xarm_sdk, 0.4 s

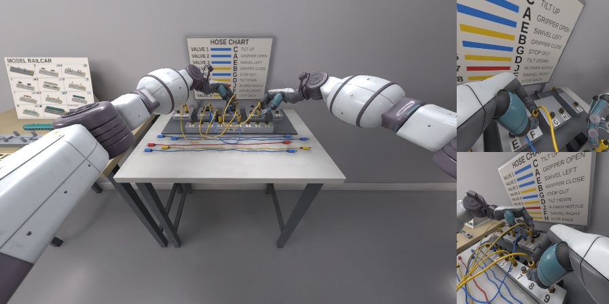R 929 -151 948, -27 68 -69, 93 38 1, 0, tips 22 45 152, 24 72 153, 9 56 78. L 1047 -31 951, -20 -70 -69, -97 26 2, 0, tips 19 -45 152, 24 -72 154, 9 -56 79. Base. Head 0 40. Camera 254 0 1272, 77 0 -64, 0 -100 0
right.set_servo_cartesian([928.9, -150.7, 948.5, 178.9, -46.5, 113.0])
right.set_gripper_position(0)
right.move_thumb(21.5, 44.9, 152.1)
right.move_index(24.4, 72.0, 153.5)
right.move_middle(9.1, 56.0, 78.3)
left.set_servo_cartesian([1046.5, -31.3, 951.0, 178.5, -46.5, -103.8])
left.set_gripper_position(0)
left.move_thumb(19.1, -44.8, 152.0)
left.move_index(24.3, -71.5, 153.7)
left.move_middle(8.8, -56.1, 78.8)
base.move(0.0, 0.0, 0.0)
head.move(0.0, 40.0)

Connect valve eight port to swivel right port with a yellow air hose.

right.set_servo_cartesian([927.9, -149.0, 937.6, 179.9, -46.3, 112.3])
right.move_thumb(26.7, 63.9, 145.1)
right.move_index(27.1, 54.4, 146.7)
right.move_middle(9.1, 56.0, 78.2)
left.set_servo_cartesian([1046.9, -32.8, 942.4, 174.8, -46.6, -101.2])
left.move_thumb(23.5, -64.2, 145.4)
left.move_index(27.3, -52.6, 146.4)
left.move_middle(8.8, -56.2, 78.9)
base.move(0.1, 0.0, 0.0)
